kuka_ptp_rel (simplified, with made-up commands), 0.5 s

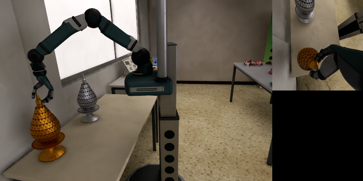R joints -21 42 83 55 169, 627 212 369, 51 32 -80, -67 -43 -60, 40, tips 14 19 124, 24 72 125, 7 75 125. Torso joints 783. Base. Camera -9 1052 677, 10 -94 -31, -99 -8 -6

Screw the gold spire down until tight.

PTP_REL {A1 2.65, A2 0.66, A3 -1.09, A4 0.09, A5 -37.97}
GRIP(43.5)
SET_thumb({thumb_x 0.9, thumb_y -0.8, thumb_z 1.0})
SET_index({index_x -1.0, index_y 3.1, index_z 0.0})
